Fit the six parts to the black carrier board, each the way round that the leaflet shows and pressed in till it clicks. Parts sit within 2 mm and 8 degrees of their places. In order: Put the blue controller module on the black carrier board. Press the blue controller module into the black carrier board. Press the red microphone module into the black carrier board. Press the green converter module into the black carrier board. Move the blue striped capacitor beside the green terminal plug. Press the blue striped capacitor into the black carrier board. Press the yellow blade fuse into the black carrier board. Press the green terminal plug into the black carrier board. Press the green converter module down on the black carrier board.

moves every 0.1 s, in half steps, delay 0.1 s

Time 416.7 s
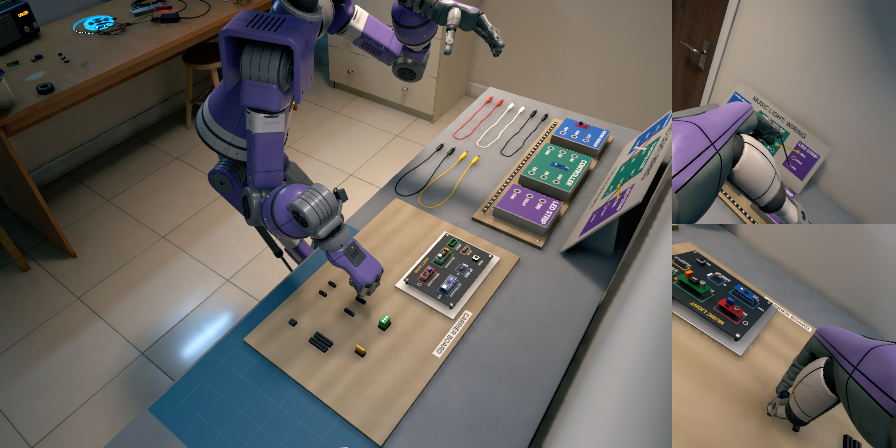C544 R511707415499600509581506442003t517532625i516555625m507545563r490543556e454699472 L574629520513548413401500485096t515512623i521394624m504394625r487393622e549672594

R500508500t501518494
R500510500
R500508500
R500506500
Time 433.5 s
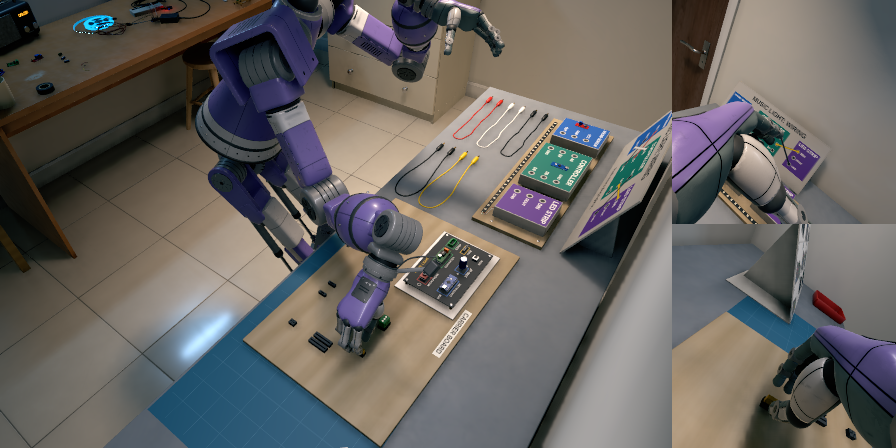C544 R509708384493599491438488422017t515531624i524563626m506563626r490541566e491692467 L574629520513548413401500485096t515512623i521394624m504394625r487393622e549672595

R499518502
R500512500
R501506498
hold
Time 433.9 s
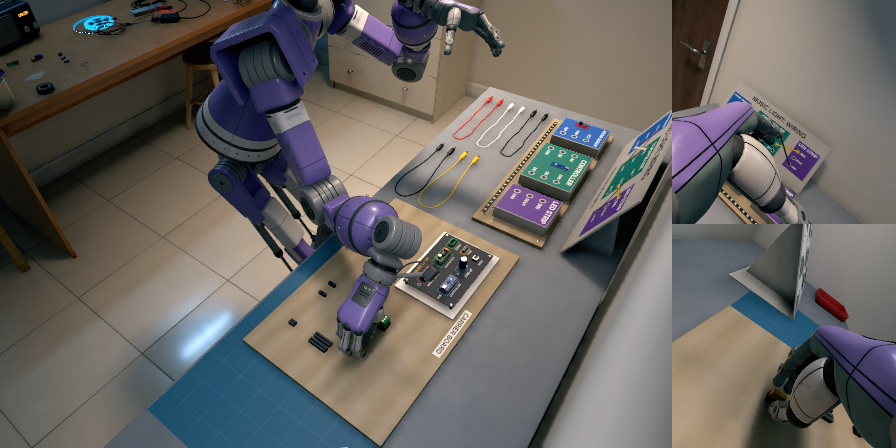C544 R509711384493599491438488422017t515531624i524563626m506563626r490541566e490693468 L574629520513548413401500485096t515512623i521394624m504394625r487393622e549672595

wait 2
Rt500505500i500494500m500495500
hold
Rt500505500i500494500m500494500
Rt500505500i500494500m500494500
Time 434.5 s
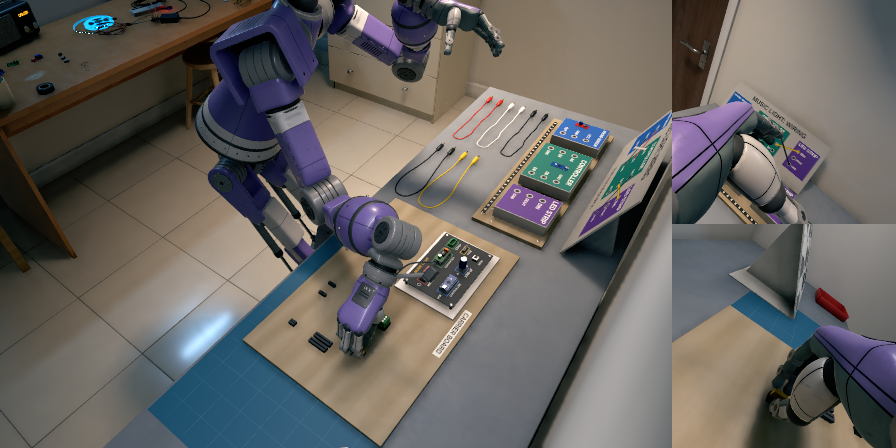C544 R509711384493599491438488422010t515534624i524559626m506559626r490541566e490692468 L574629520513548413401500485096t515512623i521394624m504394625r487393622e549672595

Rt500504500i500494500m500494500
Rt500504500i500494500m500494500
R499492502t501509497i499495498m500496497
R499478502t503526488i497488494m499489493r500500498
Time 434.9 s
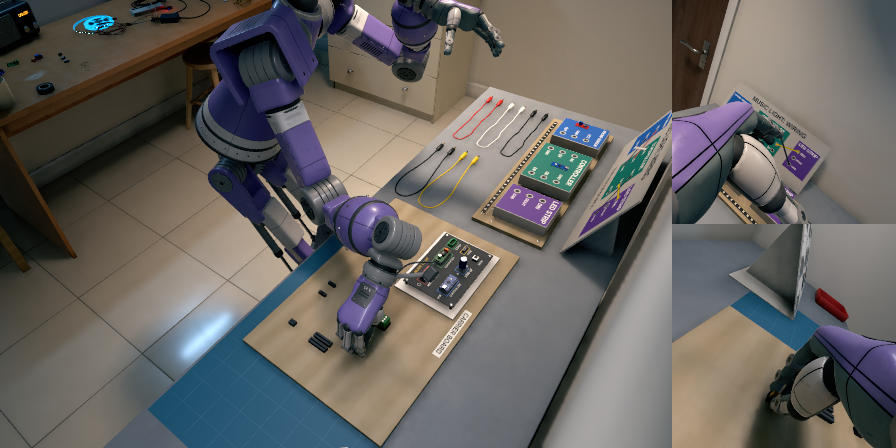C544 R509711384493599491438488422002t515537625i524554627m507554627r490541566e490692468 L574629520513548413401500485096t515512623i521394624m504394625r487393622e549672595

R509468509498494499500t506540476i495481489m498482487r500500497
R524462524497482496500t506541474i494479488m498480487
R539472545494470493500t506540475i494477488m497478486r500500497
R553482560490458489500t506539476r500500497
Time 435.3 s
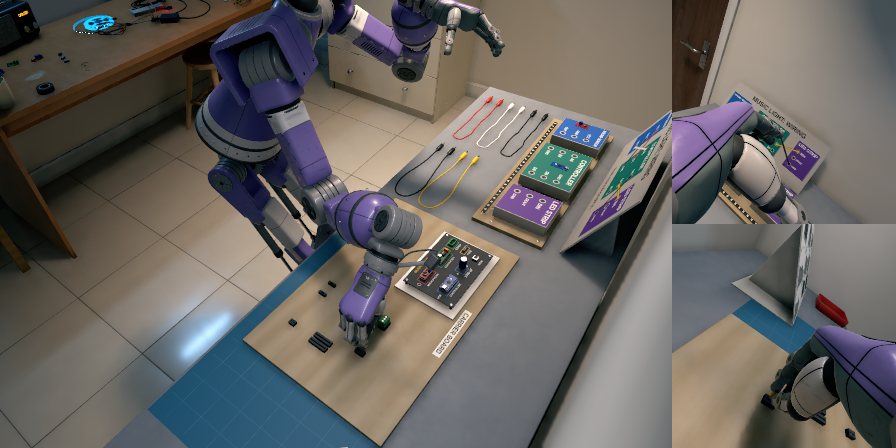C544 R511705386494599489443488419000t515541623i523554626m506554625r490541563e490693469 L574629520513548413401500485096t515512623i521394624m504394625r487393622e549672595

R561492568484452486500e453534553
R563494572483448485500r500500497e422532530
R563496572482448487500e403524503
R563496572485450491500e417512494
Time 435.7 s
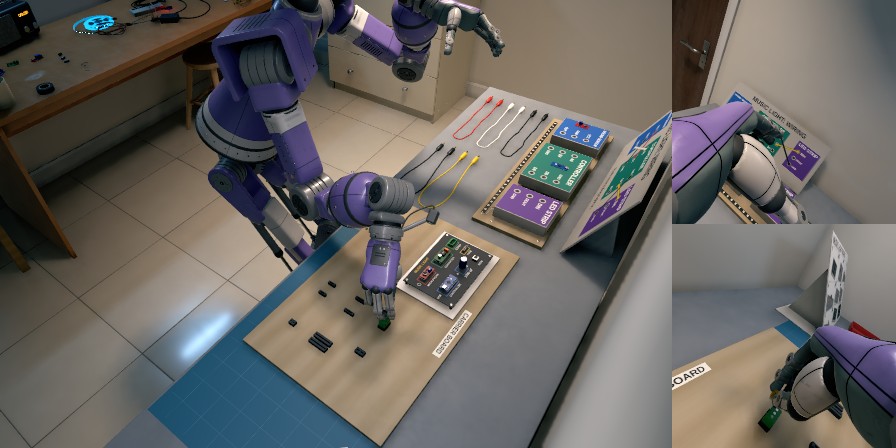C544 R524702400509597479472483406000t515541623i524554626m507554625r490541560e481699478 L574629521513548413401500485096t515512623i521394624m504394625r487393622e549672595

R567498574487448494500r500501498e442508501
R567496569489450499500e469504505
R569494570492448507500e486500498
R568492567497450512500r500501498e502496486
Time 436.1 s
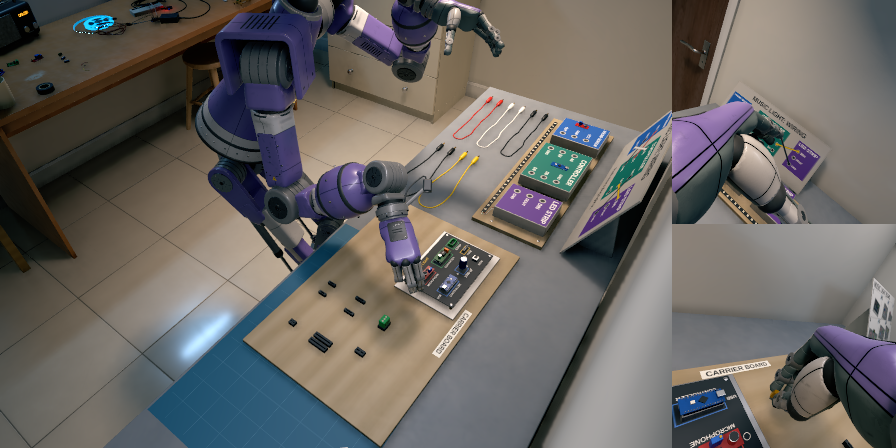C544 R539701415521595475507473404000t515541623i524554626m507554625r490541558e468701479 L574629520513548413401499485096t515512623i521394624m504394625r487393622e549672594

R568494567501450516500
R570494568504448520500
R567494565508450521500
R567494565510450520500
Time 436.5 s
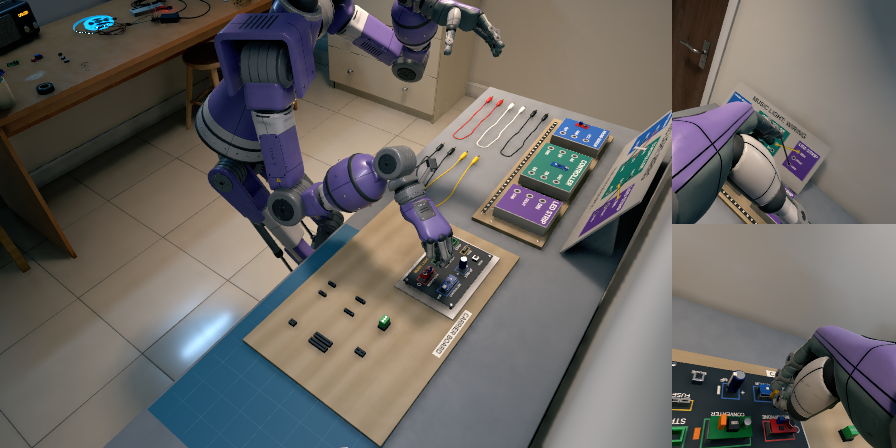C544 R553700430518597482545475414000t515541623i524554626m507554625r490542556e471700475 L574629520513548413401500485096t515512623i521394624m504394625r487393622e549672594

R563494558510454516500
R555498552508460511500
R538506538506472507500
R517520519503484504500
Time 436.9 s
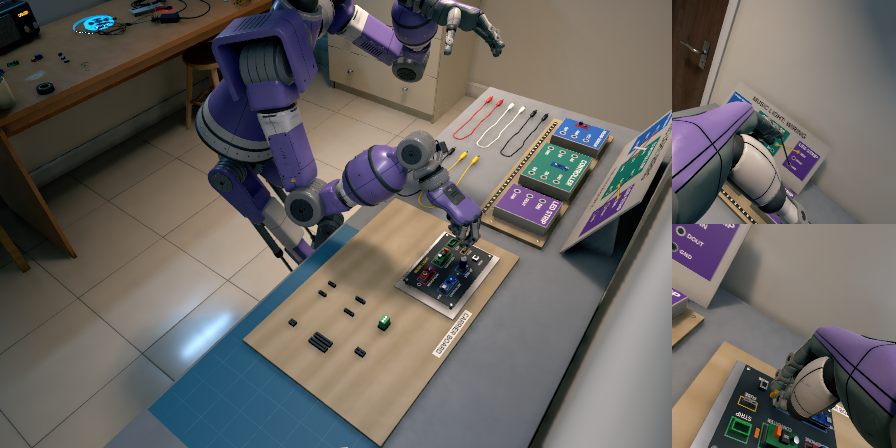C544 R566699443510599492573488433000t515541623i524554626m507554625r490542556e482696471 L574629520513548413401500485096t515512623i521394624m504394625r487393622e549672594

R506522505
hold
hold
R498500499
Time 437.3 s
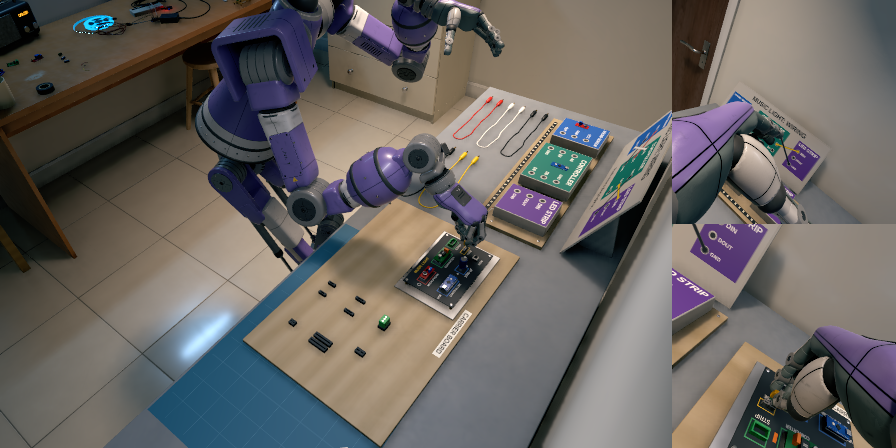C544 R569702446508599494578490438000t515541623i524554626m507554625r490542556e482697471 L574629520513548413401500485096t515512623i521394624m504394625r487393622e549672594

hold
R500502500
R500506500
R500510500501498498500
